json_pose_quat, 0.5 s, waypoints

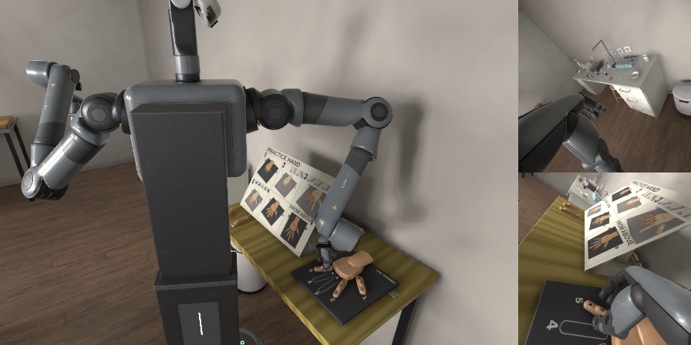R -4 -400 42, 0 1 -100, 100 -8 -1, 30, tips 17 24 124, 26 70 125, 6 70 124, -13 40 67. L 374 450 441, 0 0 -100, -100 0 0, 96, tips 17 13 122, 29 -106 123, 6 -107 125, -18 -107 121. Base. Camera -716 -105 716, 91 -9 -42, -10 -99 0
{"right": {"position": [-0.004, -0.400, 0.042], "rotation": [0.004, -0.734, -0.679, -0.001], "gripper": 0.030, "thumb": [0.017, 0.024, 0.124], "index": [0.026, 0.070, 0.125], "middle": [0.006, 0.070, 0.124], "ring": [-0.013, 0.040, 0.067]}, "left": {"position": [0.374, 0.450, 0.441], "rotation": [0.000, 0.707, -0.707, 0.000], "gripper": 0.096, "thumb": [0.017, 0.013, 0.122], "index": [0.029, -0.106, 0.123], "middle": [0.006, -0.107, 0.125], "ring": [-0.018, -0.107, 0.121]}, "base": [0.000, 0.000, 0.000]}

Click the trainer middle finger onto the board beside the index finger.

{"right": {"position": [-0.012, -0.399, 0.105], "rotation": [0.010, -0.513, -0.858, -0.023], "gripper": 0.033, "thumb": [0.017, 0.022, 0.123], "index": [0.026, 0.071, 0.125], "middle": [0.006, 0.071, 0.124]}, "left": {"position": [0.374, 0.450, 0.440]}}
